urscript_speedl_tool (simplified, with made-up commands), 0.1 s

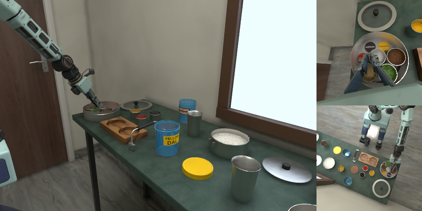R -325 317 1005, 34 82 46, 80 0 -59, 13. Camera 375, 0 31 95, 100 0 0

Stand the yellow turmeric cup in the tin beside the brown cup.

speedl(in_tool([0.061, -0.001, -0.089, 0.00, 0.00, 0.00]), a=5)
rq_move(222)
